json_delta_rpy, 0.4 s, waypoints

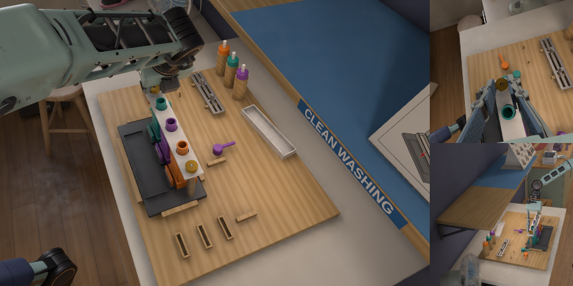R 574 90 162, 19 54 -82, 94 -33 0, 25. Base. Camera 250 -398 671, 48 41 -78, 72 -69 8

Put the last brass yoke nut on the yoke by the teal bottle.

{"arm": {"rotation": {"roll": 0.0, "pitch": 0.1, "yaw": 0.0}, "grip": 0.29}}
